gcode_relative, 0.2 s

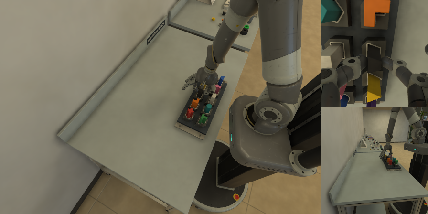R 274 -253 103, 2 -1 -100, 96 -30 3, 22, tips 0 -24 175, 30 95 176, 0 21 178, -30 100 175. Base. Camera 416 411 927, 7 -52 -85, -98 -19 3

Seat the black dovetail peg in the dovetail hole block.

G91 G1 X0.0 Y-0.1 Z2.2 A0.0 B0.0 C0.0 S29.1
M100 (thumb) 0.0 -4.0 0.2
M100 (index) 0.0 5.1 -2.5
M100 (middle) 0.0 4.6 0.0
M100 (ring) 0.0 4.1 -2.6
